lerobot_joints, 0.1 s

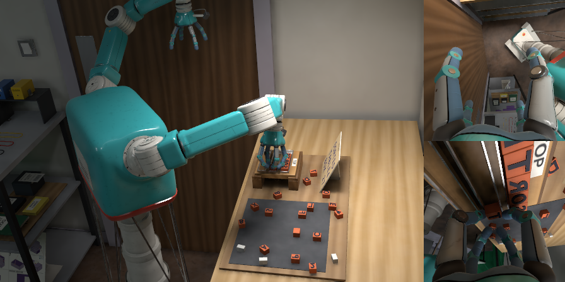R joints 101 42 -103 83 -66 89 -25, 461 -212 98, -27 -25 -93, -15 -94 30, 27, tips 0 -26 123, 26 0 122, 0 14 118, -14 0 118. L joints 126 72 -88 85 -56 111 -47, 420 301 419, 0 0 -100, 0 -100 0, 126, tips 0 73 123, 73 0 123, 0 -73 123, -73 0 123. Torso joints 444. Base. Camera -295 -1533 1092, 33 80 -50, 89 -44 -11
{"right_j1.pos": 101.2, "right_j2.pos": 42.1, "right_j3.pos": -103.4, "right_j4.pos": 83.1, "right_j5.pos": -65.8, "right_j6.pos": 89.2, "right_j7.pos": -25.4, "right_grip.pos": 21, "right_thumb_x.pos": 0.0, "right_thumb_y.pos": -26.3, "right_thumb_z.pos": 122.7, "right_index_x.pos": 26.0, "right_index_y.pos": 0.0, "right_index_z.pos": 122.4, "right_middle_x.pos": 0.0, "right_middle_y.pos": 14.0, "right_middle_z.pos": 118.4, "right_ring_x.pos": -14.3, "right_ring_y.pos": 0.0, "right_ring_z.pos": 118.2, "left_j1.pos": 126.4, "left_j2.pos": 71.8, "left_j3.pos": -87.7, "left_j4.pos": 84.7, "left_j5.pos": -55.6, "left_j6.pos": 110.9, "left_j7.pos": -46.8, "left_grip.pos": 100, "left_thumb_x.pos": 0.0, "left_thumb_y.pos": 72.7, "left_thumb_z.pos": 123.1, "left_index_x.pos": 72.8, "left_index_y.pos": 0.0, "left_index_z.pos": 123.1, "left_middle_x.pos": 0.0, "left_middle_y.pos": -72.8, "left_middle_z.pos": 123.1, "left_ring_x.pos": -72.8, "left_ring_y.pos": 0.0, "left_ring_z.pos": 123.1, "t1.pos": 443.9, "forward.pos": 0.0, "left.pos": 0.0, "turn_left.pos": 0.0}

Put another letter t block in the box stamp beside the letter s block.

{"right_j1.pos": 101.5, "right_j2.pos": 42.2, "right_j3.pos": -103.3, "right_j4.pos": 83.2, "right_j5.pos": -65.5, "right_j6.pos": 89.6, "right_j7.pos": -25.4, "right_grip.pos": 26, "right_thumb_x.pos": 0.0, "right_thumb_y.pos": -28.6, "right_thumb_z.pos": 122.6, "right_index_x.pos": 28.0, "right_index_y.pos": 0.0, "right_index_z.pos": 122.3, "right_middle_x.pos": 0.0, "right_middle_y.pos": 17.3, "right_middle_z.pos": 119.4, "right_ring_x.pos": -17.7, "right_ring_y.pos": 0.0, "right_ring_z.pos": 119.2, "left_j1.pos": 126.4, "left_j2.pos": 71.8, "left_j3.pos": -87.7, "left_j4.pos": 84.7, "left_j5.pos": -55.6, "left_j6.pos": 110.9, "left_j7.pos": -46.7, "left_grip.pos": 100, "left_thumb_x.pos": 0.0, "left_thumb_y.pos": 72.7, "left_thumb_z.pos": 123.1, "left_index_x.pos": 72.8, "left_index_y.pos": 0.0, "left_index_z.pos": 123.1, "left_middle_x.pos": 0.0, "left_middle_y.pos": -72.8, "left_middle_z.pos": 123.1, "left_ring_x.pos": -72.8, "left_ring_y.pos": 0.0, "left_ring_z.pos": 123.1, "t1.pos": 443.9, "forward.pos": 0.2, "left.pos": 0.0, "turn_left.pos": 0.0}
